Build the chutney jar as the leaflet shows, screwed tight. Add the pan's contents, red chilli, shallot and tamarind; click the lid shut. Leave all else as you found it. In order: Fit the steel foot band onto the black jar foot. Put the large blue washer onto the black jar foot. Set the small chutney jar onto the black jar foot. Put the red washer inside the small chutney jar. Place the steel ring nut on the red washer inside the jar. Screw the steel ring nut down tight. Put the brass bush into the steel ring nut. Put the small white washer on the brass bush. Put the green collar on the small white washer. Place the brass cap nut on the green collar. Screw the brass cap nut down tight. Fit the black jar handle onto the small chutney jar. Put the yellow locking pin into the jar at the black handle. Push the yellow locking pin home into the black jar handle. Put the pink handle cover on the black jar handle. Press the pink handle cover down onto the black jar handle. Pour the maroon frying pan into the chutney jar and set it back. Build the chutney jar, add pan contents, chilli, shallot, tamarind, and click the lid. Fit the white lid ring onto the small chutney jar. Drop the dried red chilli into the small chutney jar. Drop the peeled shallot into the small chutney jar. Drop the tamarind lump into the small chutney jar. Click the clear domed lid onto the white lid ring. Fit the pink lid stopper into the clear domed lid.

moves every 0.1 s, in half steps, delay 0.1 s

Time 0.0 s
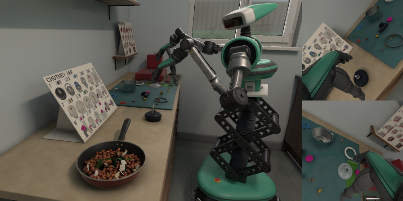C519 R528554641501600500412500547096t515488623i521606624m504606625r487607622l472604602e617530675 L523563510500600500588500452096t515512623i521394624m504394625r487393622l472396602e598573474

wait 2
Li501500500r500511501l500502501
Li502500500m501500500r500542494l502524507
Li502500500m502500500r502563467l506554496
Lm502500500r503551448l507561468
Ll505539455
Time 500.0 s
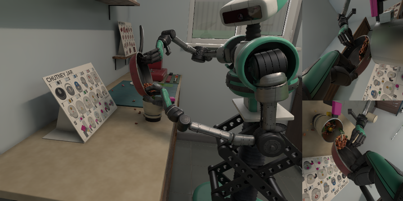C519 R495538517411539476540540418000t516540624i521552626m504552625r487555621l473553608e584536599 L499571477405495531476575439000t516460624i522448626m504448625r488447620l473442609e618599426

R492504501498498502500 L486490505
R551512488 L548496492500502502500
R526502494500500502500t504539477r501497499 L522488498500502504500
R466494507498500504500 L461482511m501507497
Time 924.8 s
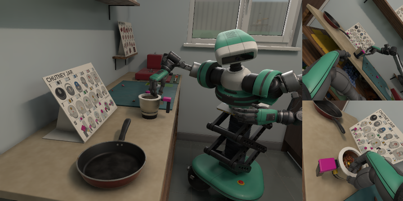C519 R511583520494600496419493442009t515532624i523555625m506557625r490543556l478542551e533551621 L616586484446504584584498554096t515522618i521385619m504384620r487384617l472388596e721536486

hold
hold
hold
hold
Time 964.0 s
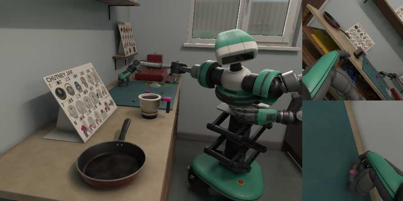C519 R447611662486597521416500445004t518532607i518559608m507545565r490543557l478541553e555570668 L616586484446504584584498554096t515522618i521385619m504384620r487384617l472388596e721536486

hold
hold
hold
hold
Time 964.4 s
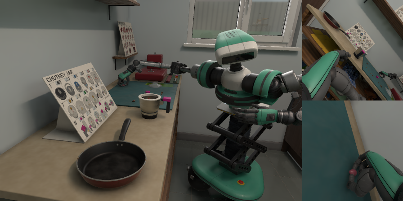C519 R447611662486597521416500445004t518532607i518559608m507545565r490543557l478541553e555570668 L616586484446504584584498554096t515522618i521385619m504384620r487384617l472388596e721536486

hold
hold
hold
hold
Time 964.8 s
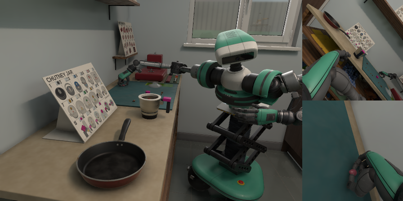C519 R447611662486597521416500445004t518532607i518559608m507545565r490543557l478541553e555570668 L616586484446504584584498554096t515522618i521385619m504384620r487384617l472388596e721536486

hold
hold
hold
hold
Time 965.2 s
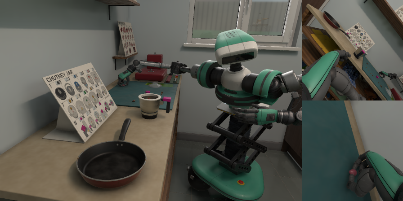C519 R447611662486597521416500445004t518532607i518559608m507545565r490543557l478541553e555570668 L616586484446504584584498554096t515522618i521385619m504384620r487384617l472388596e721536486

hold
hold
hold
hold
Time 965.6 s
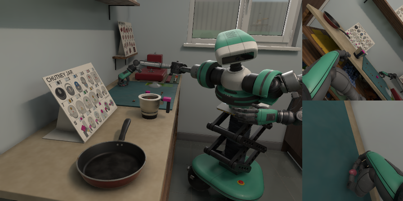C519 R447611662486597521416500445004t518532607i518559608m507545565r490543557l478541553e555570668 L616586484446504584584498554096t515522618i521385619m504384620r487384617l472388596e721536486

hold
hold
hold
hold
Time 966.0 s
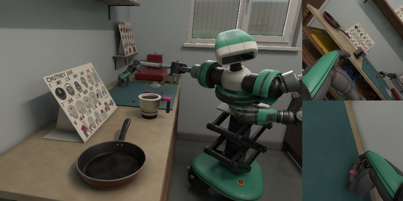C519 R447611662486597521416500445004t518532607i518559608m507545565r490543557l478541553e555570668 L616586484446504584584498554096t515522618i521385619m504384620r487384617l472388596e721536486

R498494500
R500486496
R510474469498500500500t500502498i501496498
R521468438t499501498i500497499m500499501r500499501
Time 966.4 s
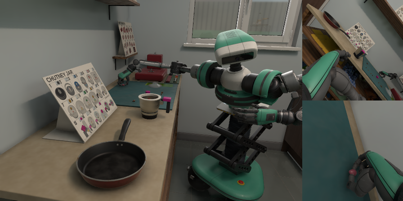C519 R447610661487597521416500445005t518532607i518559608m507545565r490543557l478541553e555570668 L616586484446504584584498554096t515522618i521385619m504384620r487384617l472388596e721536486

R533468409496500498500m500499502r500499502l500500501
R539472392496500496500
R541474384496498496500r500500502l501500501
R541474384496498496500t500502499i501496498r500500501
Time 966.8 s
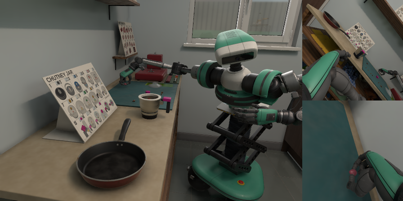C519 R454603641487598518416500445004t517532606i518559608m507544567r490542559l478541553e557572670 L616586484446504584584498554096t515522618i521385619m504384620r487384617l472388596e721536486

R541474384496498494500
R541474384494500495500t500503499m500500499r500500499l500500499
R541474384494500497500r500501498
R543474386496500496500m500501498
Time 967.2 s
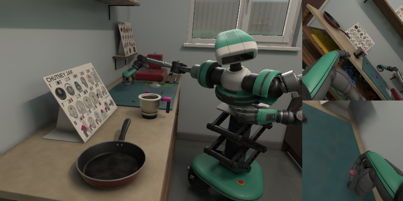C519 R463598616490598515417500445004t517532607i518559608m507544566r490542559l479541553e556570668 L616586484446504584584498554096t515522618i521385619m504384620r487384617l472388596e721536486

R543472386496498496500t500503498
R541474384494498497500
R539474384494498495500e469458460
R541474386e468460454
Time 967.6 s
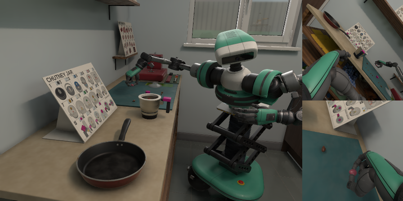C519 R471592591492599511417500444004t517532607i518559608m507545565r490543558l478541553e551562663 L616586484446504584584498554096t515522618i521385619m504384620r487384617l472388596e721536486

R541474386496500496500t500502498e470456448
R541472386494500497500t500501498m500499501e471454444
R541472386494500497500t500502498
R541474384494498497500t500500499i500497499r500499501l500500501
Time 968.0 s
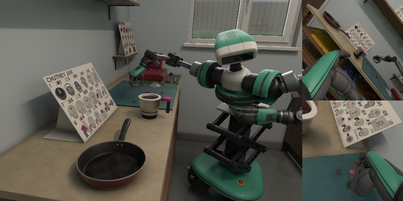C519 R480587566495600508417500444004t517532606i518559608m507544565r490543558l478541553e544553652 L616586484446504584584498554096t515522618i521385619m504384620r487384617l472388596e721536487

R539474384m500500502r500499502
R541474384496500496500
R541472386494500497500t500501499l501500501e485466415
R541472386
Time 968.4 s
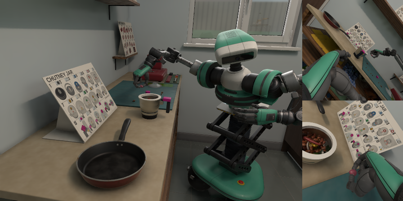C519 R489581541498600505418501443005t518532606i518559608m507544567r490542560l478541554e540542635 L616586484446504584584498554096t515522618i521385619m504384620r487384617l472388596e721536486

R541474386494498498500
R539474388494498498500
R533488407494500498500
R525500432496500498500
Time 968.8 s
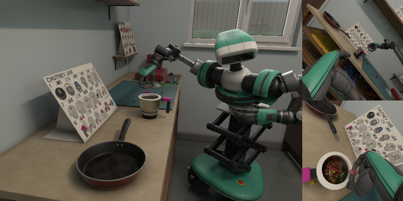C519 R497576517499600501418500442005t518531606i518559608m507544567r490542560l479541554e539536616 L616586484446504584584498554096t515522618i521385619m504384620r487384617l472388596e721536486

R513504465i501497498
hold
Rm500500501
Ri500498499
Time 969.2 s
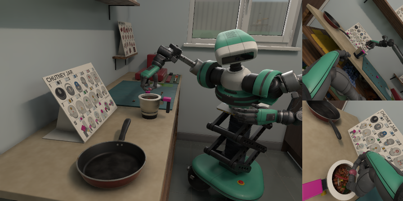C519 R500577510500600500418500442005t518531606i519559607m507544567r490542560l479541554e540535608 L616586484446504584584498554096t515522618i521385619m504384620r487384617l472388596e721536486

R500500500
hold
hold
R506506500
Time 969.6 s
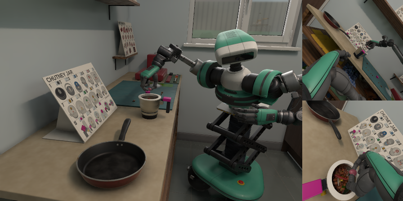C519 R500577510500600500418500442005t518532606i518559607m507544568r490542560l479541554e540535608 L616586484446504584584498554096t515522618i521385619m504384620r487384617l472388596e721536486

R514520497
R514528495
R508530497
R504530500e492514503
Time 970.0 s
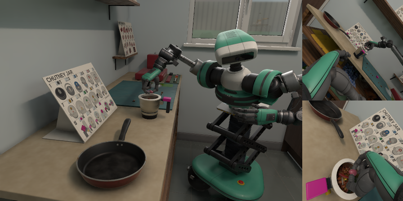C519 R502581510500600500418500442005t518532606i518559607m507544568r490542560l479541554e539535608 L616586484446504584584498554096t515522618i521385619m504384620r487384617l472388596e721536486

R502530502
R500522500
R500510500
hold
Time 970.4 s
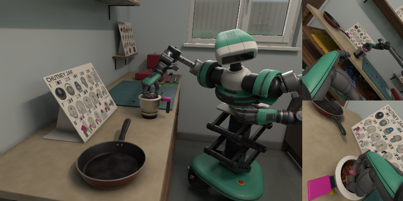C519 R502587510500600500418500442005t518532606i518559607m507544568r490542560l479541554e538538608 L616586484446504584584498554096t515522618i521385619m504384620r487384617l472388596e721536486

hold
hold
hold
hold
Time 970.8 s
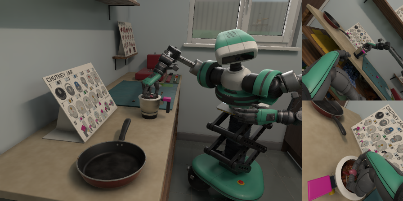C519 R502587510500600500418500442005t518532606i518559607m507544568r490542560l479541554e538538608 L616586484446504584584498554096t515522618i521385619m504384620r487384617l472388596e721536486

hold
hold
hold
hold
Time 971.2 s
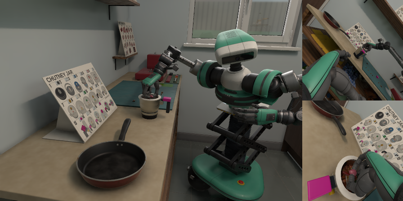C519 R502586510500600500418500442005t518532606i518559607m507544568r490542560l479541554e538538608 L616586484446504584584498554096t515522618i521385619m504384620r487384617l472388596e721536486

hold
hold
hold
hold
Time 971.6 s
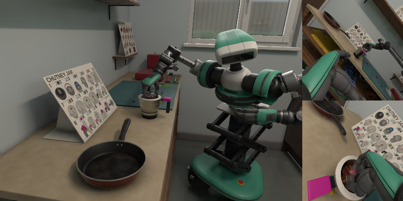C519 R502586510500600500418500442005t518532606i518559607m507544568r490542560l479541554e538538608 L616586484446504584584498554096t515522618i521385619m504384620r487384617l472388596e721536486

hold
hold
hold
hold
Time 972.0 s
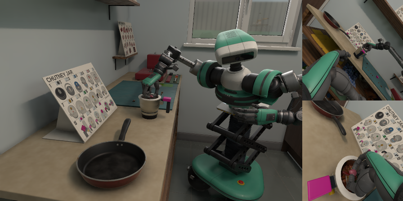C519 R502586510500600500418500442005t518532606i518559607m507544568r490542560l479541554e538538608 L616586484446504584584498554096t515522618i521385619m504384620r487384617l472388596e721536486

hold
hold
hold
hold
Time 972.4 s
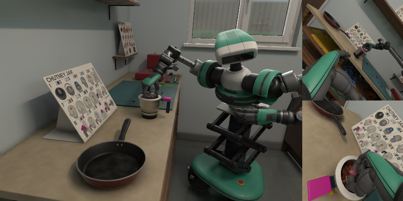C519 R502586510500600500418500442005t518532606i518559607m507544568r490542560l479541554e538538608 L616586484446504584584498554096t515522618i521385619m504384620r487384617l472388596e721536486

hold
hold
hold
hold
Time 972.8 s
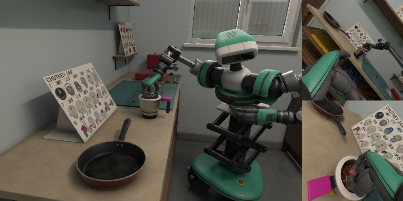C519 R502586510500600500418500442005t518532606i518559607m507544568r490542560l479541554e538538608 L616586484446504584584498554096t515522618i521385619m504384620r487384617l472388596e721536486

hold
hold
hold
hold
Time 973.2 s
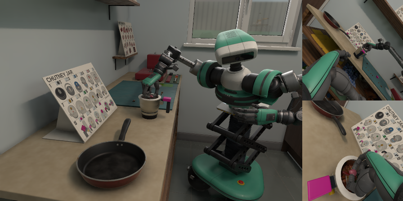C519 R502586510500600500418500442005t518532606i518559607m507544568r490542560l479541554e538538608 L616586484446504584584498554096t515522618i521385619m504384620r487384617l472388596e721536486

hold
hold
hold
hold
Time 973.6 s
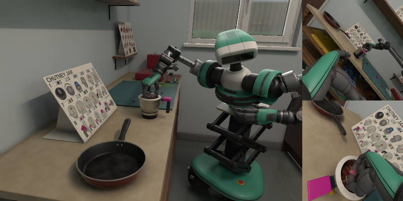C519 R502586510500600500418500442005t518532606i518559607m507544568r490542560l479541554e538538608 L616586484446504584584498554096t515522618i521385619m504384620r487384617l472388596e721536486

hold
hold
hold
hold
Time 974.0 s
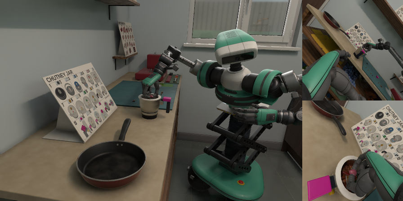C519 R502586510500600500418500442005t518532606i518559607m507544568r490542560l479541554e538538608 L616586484446504584584498554096t515522618i521385619m504384620r487384617l472388596e721536486

hold
hold
hold
hold
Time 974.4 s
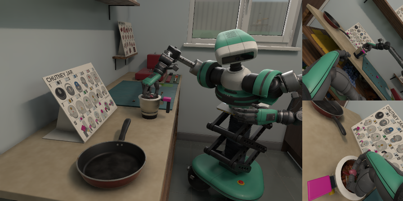C519 R502586510500600500418500442005t518532606i518559607m507544568r490542560l479541554e538538608 L616586484446504584584498554096t515522618i521385619m504384620r487384617l472388596e721536486

Rt499501499
Ri500499500
Rt500499500i500501500
hold
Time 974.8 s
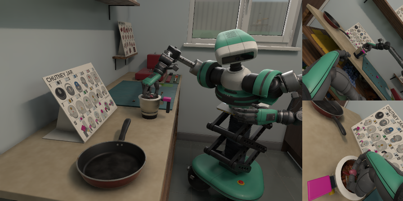C519 R502586510500600500418500442005t517532606i518559608m507544568r490542560l479541554e538538608 L616586484446504584584498554096t515522618i521385619m504384620r487384617l472388596e721536486

Rt501498500i500501499
Rt500497501i500502500
Rt500497500i500503500
Ri500504500m500500502r500500502l500499501
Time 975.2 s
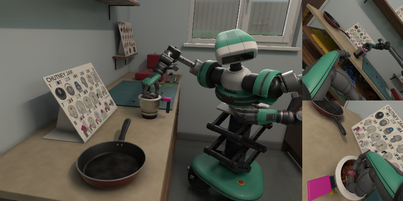C519 R502586510500600500418500442009t518529607i518561607m507544568r490542560l479541554e538538608 L616586484446504584584498554096t515522618i521385619m504384620r487384617l472388596e721536486

Rt500500499i499503500m500500504l500499502
Rt500501500l500500503
Rm500500503r500500502
R500490500l500500502
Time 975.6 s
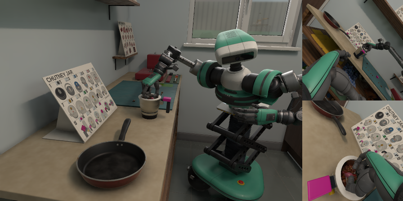C519 R502586510500600500418500442011t518528606i518565607m507544572r490542562l479540557e538538608 L616586484446504584584498554096t515522618i521385619m504384620r487384617l472388596e721536486

R500472500m499500502r500500502
R500458500r500500502
R500452500m500500501l500500501
R500464500r500499501e502498496
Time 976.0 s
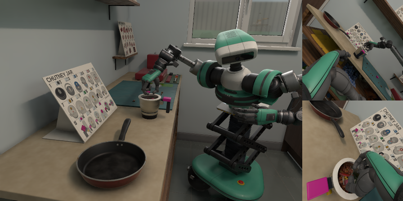C519 R502580510500600500418500442011t518528607i517565607m506544574r490541564l478540558e539536608 L616586484446504584584498554096t515522618i521385619m504384620r487384617l472388596e721536486

R500482500r500499501l500499501
hold
R500498500
hold
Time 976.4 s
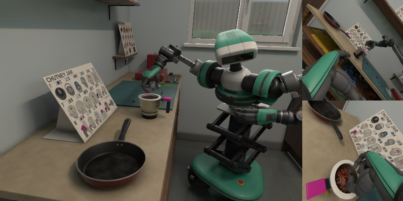C519 R502577510500600500418500442011t518528607i517565607m507544574r490540566l478539559e539536608 L616586484446504584584498554096t515522618i521385619m504384620r487384617l472388596e721536487

hold
hold
R492500523500508500500t499496500i499504500
R482500550500516500500t499493501i499507500
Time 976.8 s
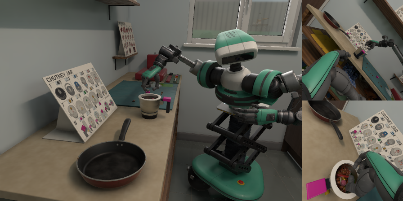C519 R502577510500600500418500443011t518528607i517565607m507544574r490540566l478539559e539536608 L616586484446504584584498554096t515522618i521385619m504384620r487384617l472388596e721536486

R470498579500526500500
R462498597500532500500t500497500
R459500608500536500500e502510570
R457504612502538500500t500500499e504516570
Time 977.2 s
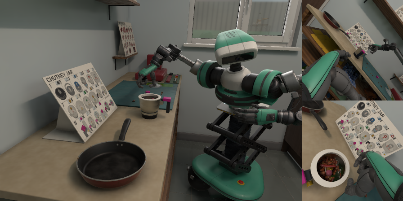C519 R495577527500600499408499460021t517522607i517572607m507544574r490540566l478539559e539535618 L616586484446504584584498554096t515522618i521385619m504384620r487384617l472388596e721536486

R459518612502538500500e505518566
R459534608502538500500e505524562
R462556595500540500500
R467576585500540498500
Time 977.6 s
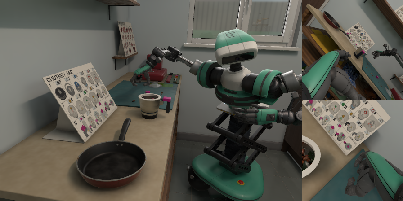C519 R486582550500600499401499487021t517522606i517572607m507544574r490540566l478539559e540540633 L616586484446504584584498554096t515522618i521385619m504384620r487384617l472388596e721536486

R472588573502538498500
R477588560502534500500
R484574545502528502500
R489552533500520500500
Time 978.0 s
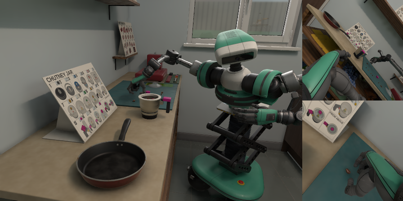C519 R481601565500600500401500514021t517522606i517572607m507544574r490540566l478539559e540546640 L616586484446504584584498554096t515522618i521385619m504384620r487384617l472388596e721536486

R493526517500512500500
hold
R500500500
hold
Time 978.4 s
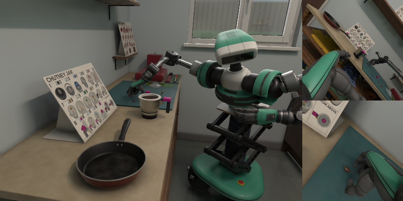C519 R479606568500600500402500521021t517522606i517572607m507544574r490540566l478539559e540548641 L616586484446504584584498554096t515522618i521385619m504384620r487384617l472388596e721536486

hold
hold
hold
R500500498
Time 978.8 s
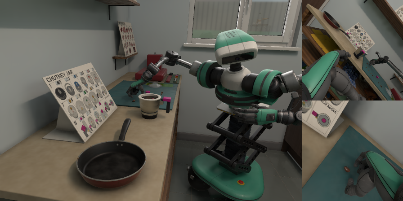C519 R479606568500600500402500521021t517522606i517572607m507544574r490540566l478539559e540548641 L616586484446504584584498554096t515522618i521385619m504384620r487384617l472388596e721536486

R498502496
R496504494
R494504495
R494504495
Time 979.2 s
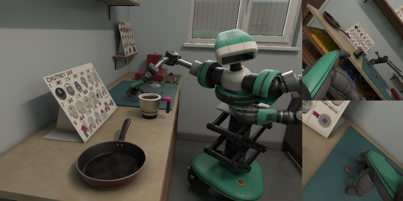C519 R478606567500600500402500521021t517522606i517572607m507544574r490540566l478539559e539548640 L616586484446504584584498554096t515522618i521385619m504384620r487384617l472388596e721536486

R494506495
R494508495
R496508496
R498508498
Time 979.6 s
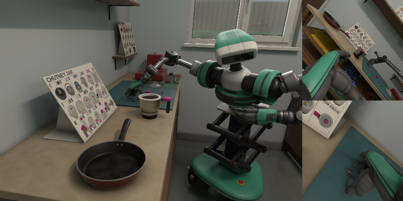C519 R477608566500600500402500521021t517522606i517572607m507544574r490540566l478539559e539548638 L616586484446504584584498554096t515522618i521385619m504384620r487384617l472388596e721536486

R498508500
R500510500
R500510500
R500508500
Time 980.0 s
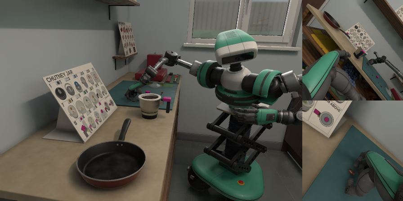C519 R477610566500600500402500521021t517522606i517572607m507544574r490540566l478539559e538548638 L616586484446504584584498554096t515522618i521385619m504384620r487384617l472388596e721536486

R500506500
R500504500
R500504500
R500504500
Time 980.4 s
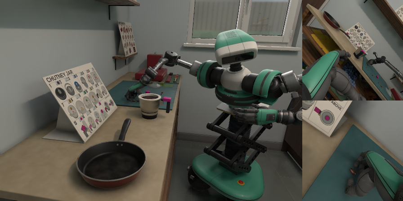C519 R477611566500600500402500521021t517522606i517572607m507544574r490540566l478539559e538549637 L616586484446504584584498554096t515522618i521385619m504384620r487384617l472388596e721536486

R500504500
R502504500e498508502
R500498500i500500501
hold
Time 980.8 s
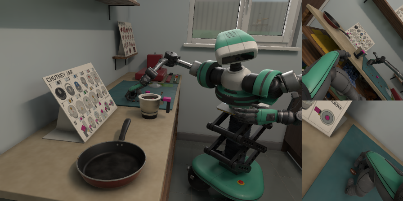C519 R477612566500600500402500521021t517522606i517572607m507544574r490540566l478539559e538549637 L616586484446504584584498554096t515522618i521385619m504384620r487384617l472388596e721536486

R500500500
hold
hold
hold
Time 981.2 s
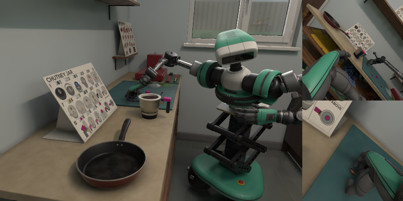C519 R477611566500600500402500521021t517522606i517572608m507544574r490540566l478539559e538550637 L616586484446504584584498554096t515522618i521385619m504384620r487384617l472388596e721536486

hold
Rt500505500i500495500
hold
hold
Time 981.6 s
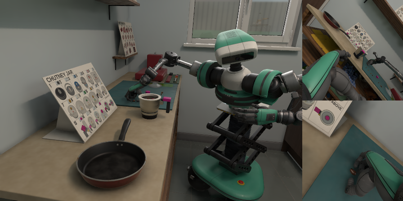C519 R477611566500600500402500521018t517524606i517570608m507544574r490540566l478539559e538550637 L616586484446504584584498554096t515522618i521385619m504384620r487384617l472388596e721536486

Ri500495500
Rt500501500
Rt500502500i500495500
Rt501503500i501495500
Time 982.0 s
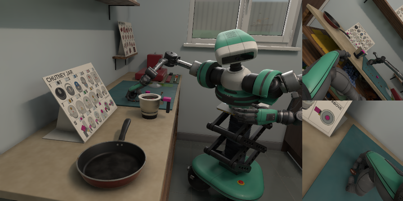C519 R477612566500600500402500521012t517527606i518564607m507544574r490540566l478539559e538550637 L616586484446504584584498554096t515522618i521385619m504384620r487384617l472388596e721536486

Rt501504500
Rt500504500i500496500
Rt500503500i500496501
Rt500503500i500496501
